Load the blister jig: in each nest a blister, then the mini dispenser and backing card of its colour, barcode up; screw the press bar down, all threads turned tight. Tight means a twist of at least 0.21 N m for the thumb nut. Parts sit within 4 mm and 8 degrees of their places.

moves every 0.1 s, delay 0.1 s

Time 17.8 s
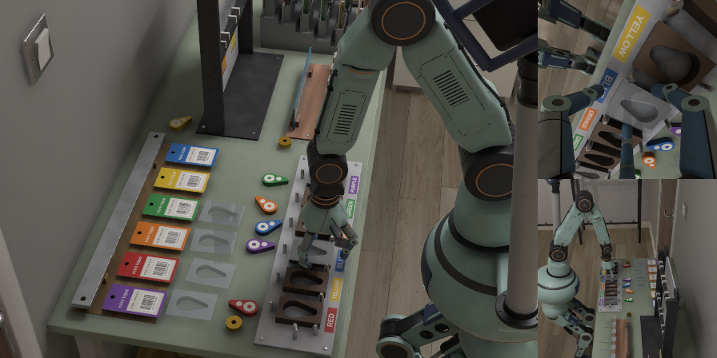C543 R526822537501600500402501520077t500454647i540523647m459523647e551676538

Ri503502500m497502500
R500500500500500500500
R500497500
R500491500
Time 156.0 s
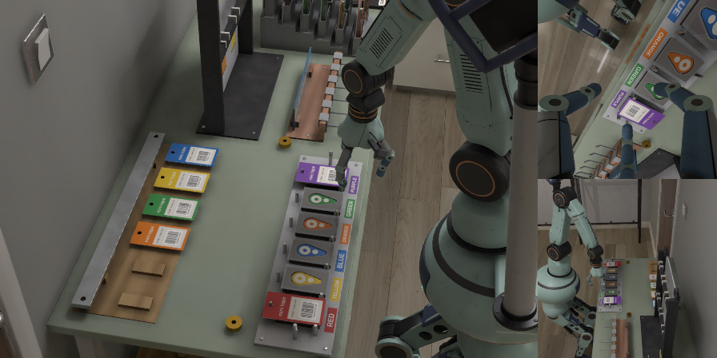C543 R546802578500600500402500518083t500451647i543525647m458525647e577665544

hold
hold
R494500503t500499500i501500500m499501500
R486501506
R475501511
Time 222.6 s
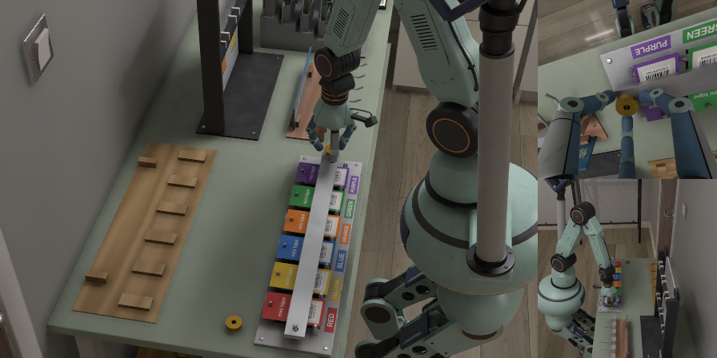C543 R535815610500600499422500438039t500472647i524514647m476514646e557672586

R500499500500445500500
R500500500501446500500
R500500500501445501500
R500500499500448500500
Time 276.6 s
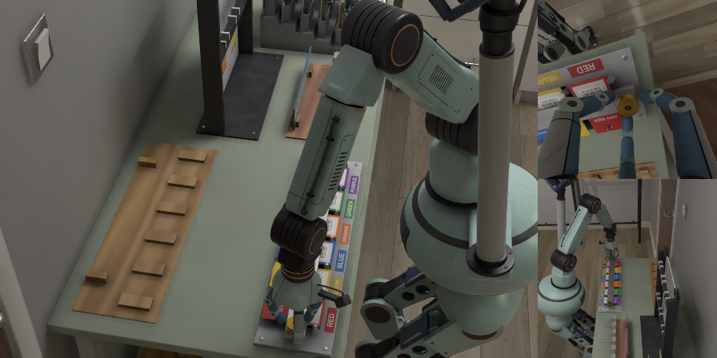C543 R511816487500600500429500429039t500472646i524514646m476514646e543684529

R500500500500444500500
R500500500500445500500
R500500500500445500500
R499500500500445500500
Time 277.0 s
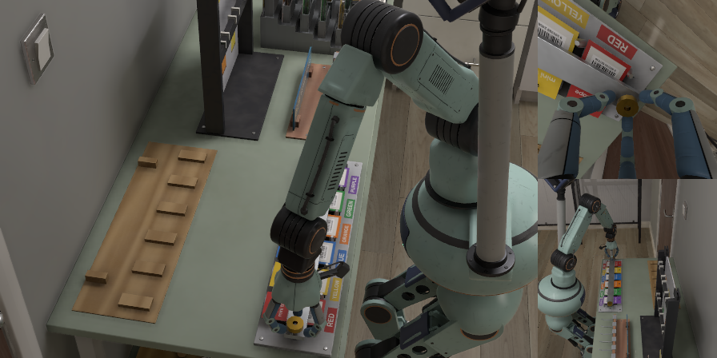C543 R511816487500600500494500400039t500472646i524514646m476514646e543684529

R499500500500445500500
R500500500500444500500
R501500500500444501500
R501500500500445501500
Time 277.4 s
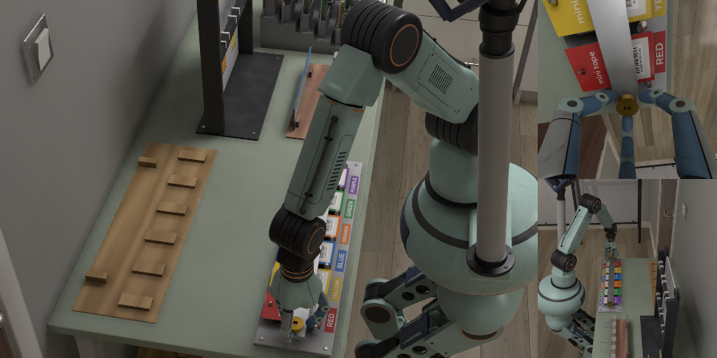C543 R511816487501600500576499436039t500472646i524514646m476514646e543684529

R500500499500444500500
R499500499500445500500
R500500500500444500500
R500500501500445500500
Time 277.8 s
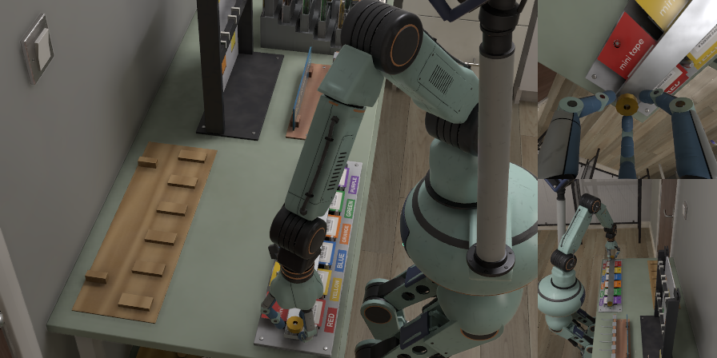C543 R511816486501600500600499503039t500472646i524514646m476514646e543684529

R500500500500449500500
R500500500500467500500
hold
hold
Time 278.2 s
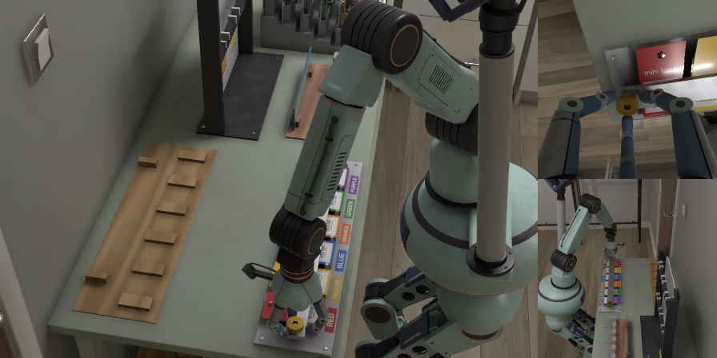C543 R511816486501600500575499566039t500472646i524514646m476514646e543684529

hold
R500500500500500500500t500504500i497498500m503498500
hold
Rt500504500i497498500
Rt500504500i497498500m503498500
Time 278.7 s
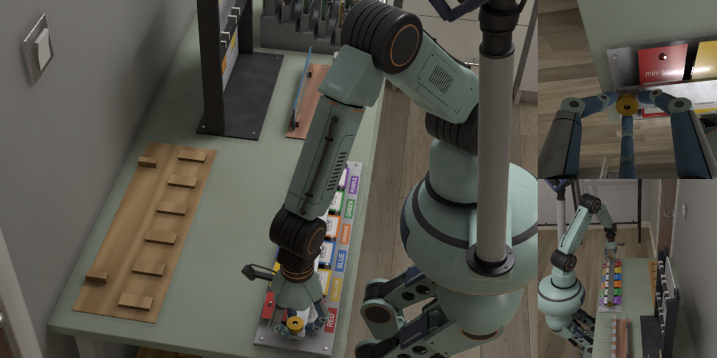C543 R511816487501600500574499567035t500475646i522513646m478513646e543684529

Rt500504500i497498500m503498500
Rt500499500i497498500m503498500
Rt500502499i498499499m501499499
Rt500506498i494497498m505497498
Rt500510497i491495496m509495496
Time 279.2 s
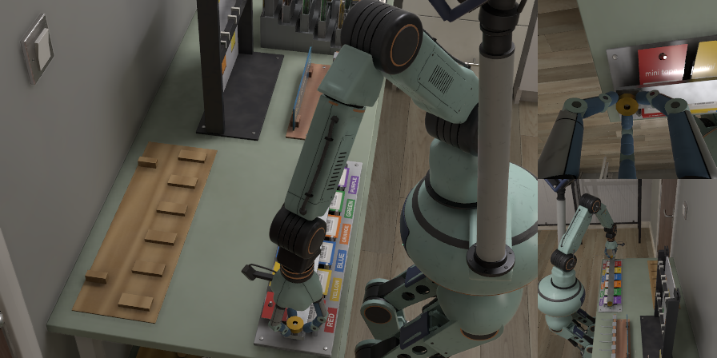C543 R511816487501600500574499567028t500478647i519511646m481511646e543684529

Rt500509496i490494495
R500500500500512500500m509495496
R500500500500532500500t500505498i494496498m505497498
R500500500500547500500
R501500500500551500500t500506498i494496497m506496497
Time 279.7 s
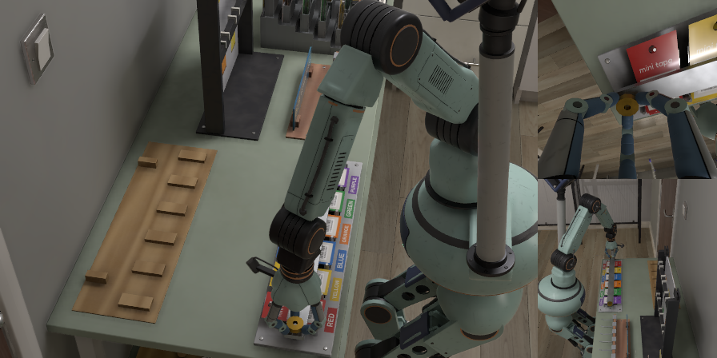C543 R511816486501600500592499540027t500478646i519511646m482511646e543684529

R500500500500552500500t500507497i492496496m507496497
R500500500500552500500t500508497i491495496m508495497
R500500500500552500500t500509496m508495496
R500500500500552500500i491495496
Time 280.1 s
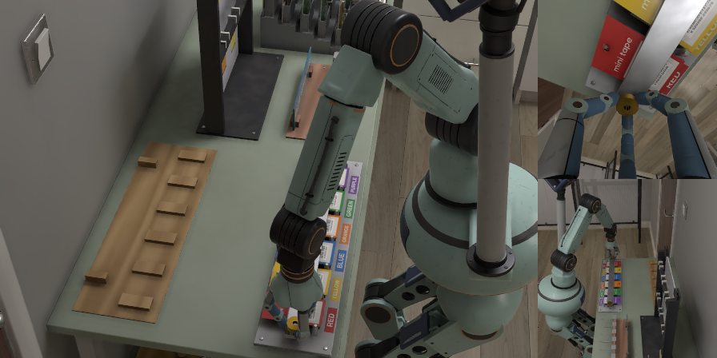C543 R511816486500600500594500465027t500478646i519510646m482511646e543684529

R501500501500552500500t500508497
R501500500500553500500
R500500500500552499500
R500500500500553499500
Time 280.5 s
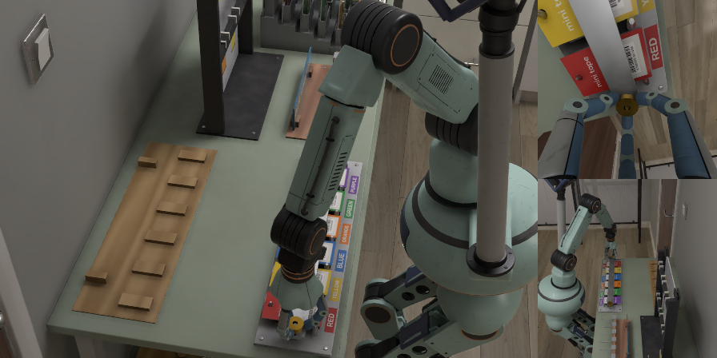C543 R511816486500600500533500406027t500478646i518511646m481510646e543684528

R501500500500553500500
R501500500500552500500
R500500500500552500500
R500500500500552500500
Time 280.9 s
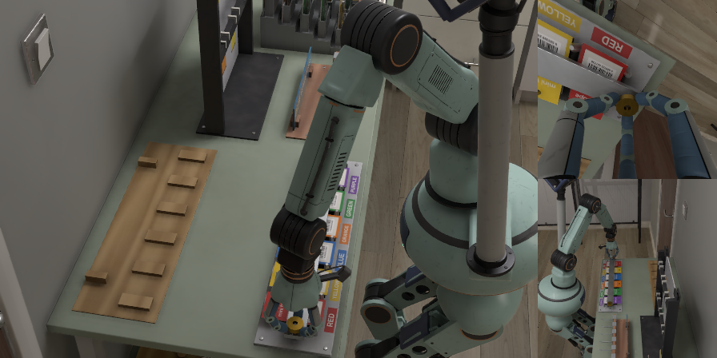C543 R511816487500600500466500406027t500479646i518511646m481511646e543684528

R501500500500552500500
R501500500500552500500
R500500500500553500500
R500500500500553500500
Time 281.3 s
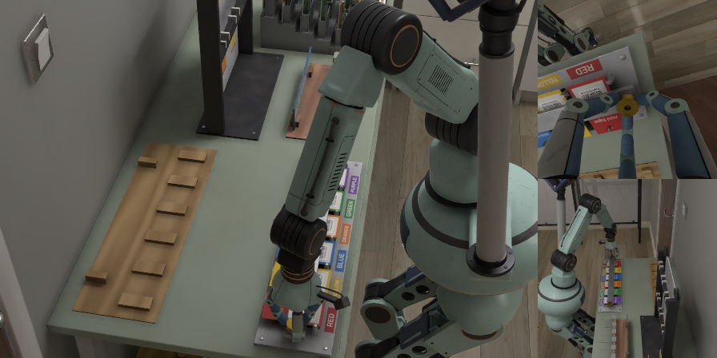C543 R511816487500600501410500457027t500479646i518511646m481511646e543684528

R500500500500553500500
R500500500499553500500
R500500500499552500500
R500500500500552500500
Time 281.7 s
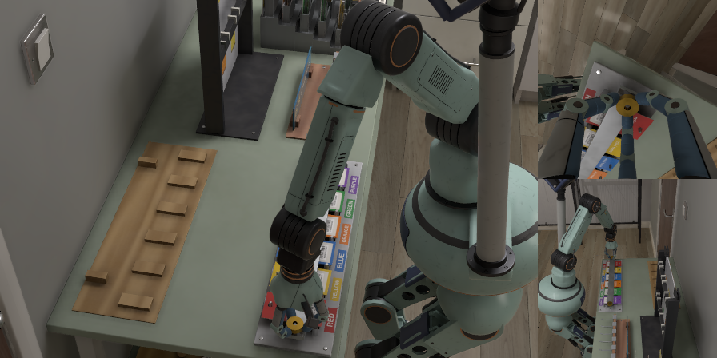C543 R511817487500600500409500542027t500479646i519511646m481511646e543684528

R500500500500553500500
R501500500500552500500
R500500500500552500500
R500500500500552500500
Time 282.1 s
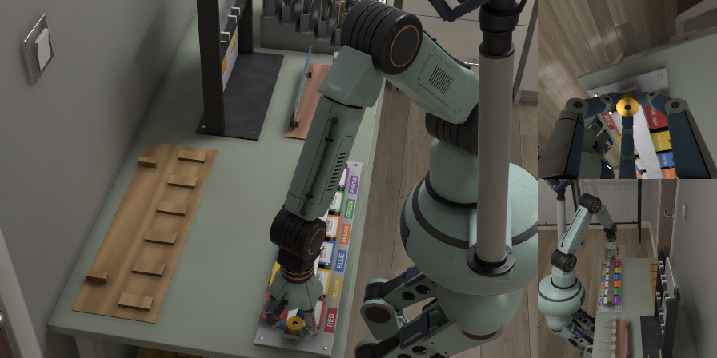C543 R511817487501600500466500594027t500479646i519511646m482511645e543685528

R500500500500552500500
R500500500500552500500
R500500500500541500500i491494495m508493496
R500500500500521500500
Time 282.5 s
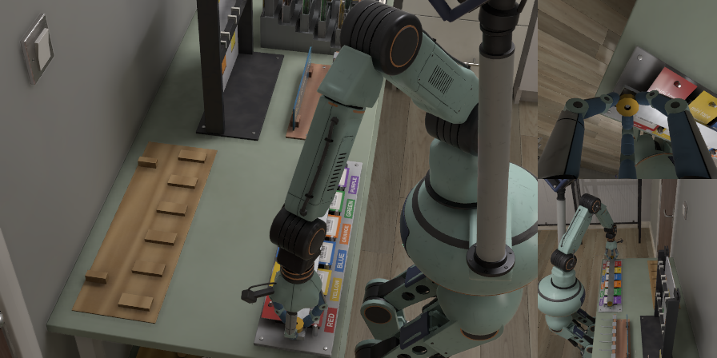C543 R511817486500600500530500595027t500479646i519511646m482511645e543685528

hold
hold
R500500500500496500500t500506498i493496497m506495497
R500500500500490500500t500502499i498498499m502498499
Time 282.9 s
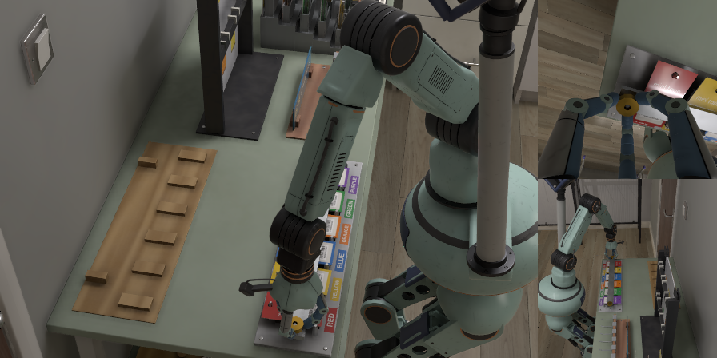C543 R511817486501600500540500592027t500479646i519511645m481510645e543685528

R500500500500474500500t500499500i501500500m499501500
R501500500500456500500t500497500i503501500m498502500
R500500500500448500500t500496500i504502500m497502500
R500500500500447500500
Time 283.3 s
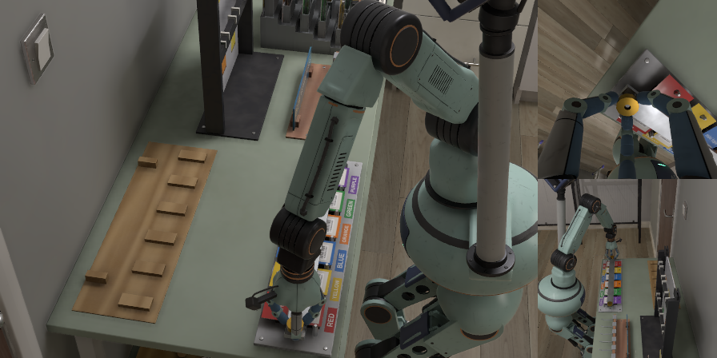C543 R511817487501600500494500600032t500476646i521512646m480511646e543684528

R500500500500445500500t500498500i501500500
R500500500500446500500t500498500i501500500m499501500
R500500500500446500500m498501501
R500500500500446500500i501501501
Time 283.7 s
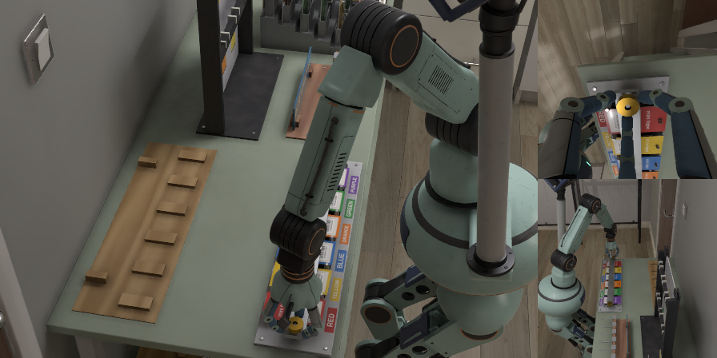C543 R511817486501600500418500557038t500473646i523513646m477513646e543685528

R500500500500445500500
R500500500500446500500m499501500
R500500500500446500500
R500500500500447500500
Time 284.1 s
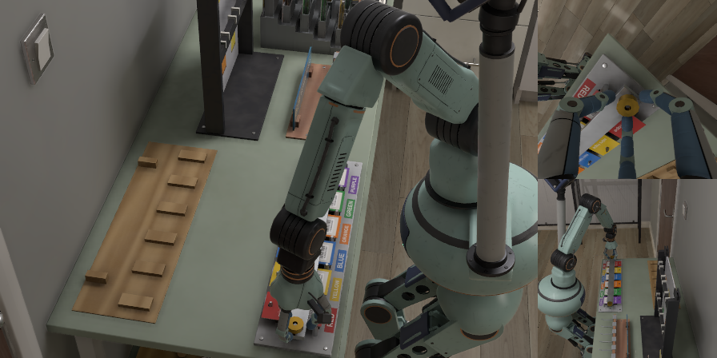C543 R511817487500600500401501489040t500472646i524514647m476514646e543685528

R500500500500446500500
R500500500500449500500
R500500500500469500500
R500500500500489500500
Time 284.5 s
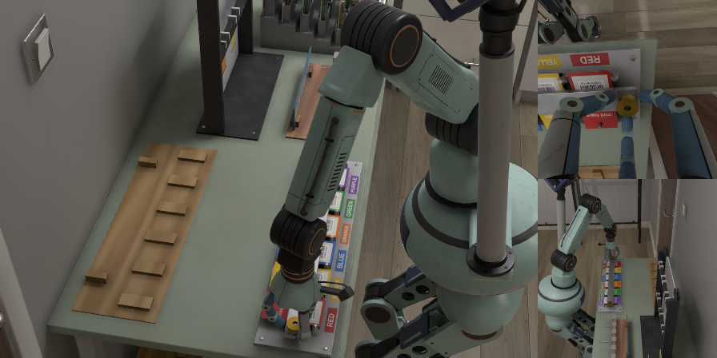C543 R511817487500600500434500425040t500472646i524514647m476514646e543684528

hold
hold
Rt500505500i495497500m504498500
hold
Rt500505500i495497500m504498500
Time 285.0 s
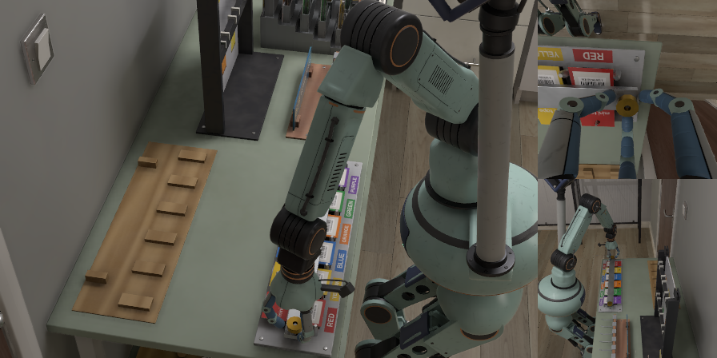C543 R511817487500600500437500422036t500475646i522513647m477513646e543684528

Rt500505500i496498500m504498500
Rm504498500
Rt500502499i496498498m503498499
Rt500505498i492495496m507496497
Rt500508496i488493494m511494495
R500500500500504500500m510494495
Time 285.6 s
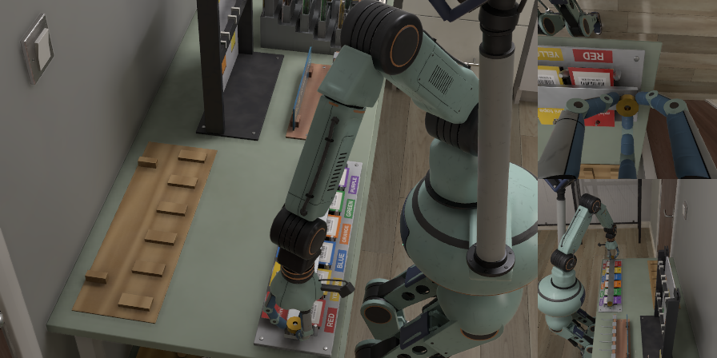C543 R511817486500600500437500422028t500478647i519511647m480512647e543684528

R500500500500522500500i489494495
R500500500500542500500
R500500500500552500500
R500500500500555500500
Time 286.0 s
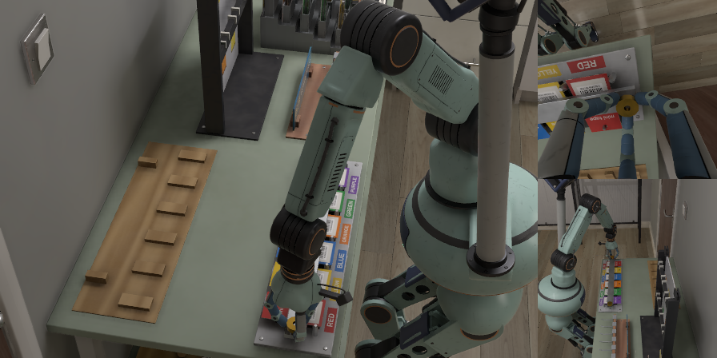C543 R511817486500600500416501446027t500479646i518510646m481511646e543685528

R500500501500555500500
R500500501500555500500
R500500501500555500500
R500500501500555500500
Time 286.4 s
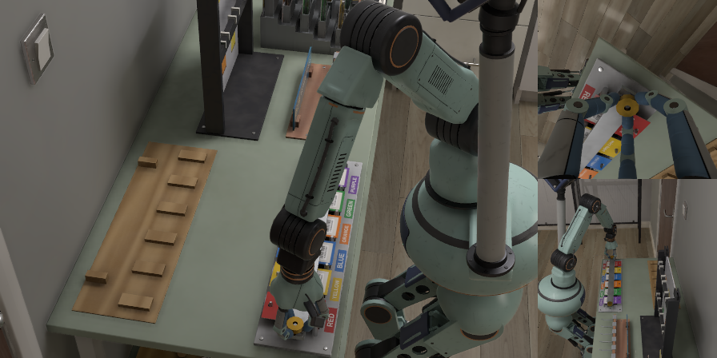C543 R511817486500600500403500524027t500479646i519510646m481511646e543685528

R501500500500555500500
R501500500500555500500
R501500501500554500500
R501500501500555500500
